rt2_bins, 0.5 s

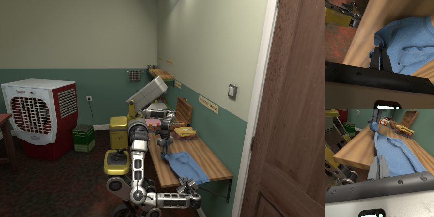R 300 -278 788, -4 99 -14, 86 10 49, 4. L 248 -32 832, 3 -6 -100, 92 38 0, 5. Base. Camera -29 -1246 1570, 19 93 -31, 98 -19 3

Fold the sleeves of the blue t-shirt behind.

0 138 129 135 121 185 125 240 150 131 145 131 130 97 241 128 128 128
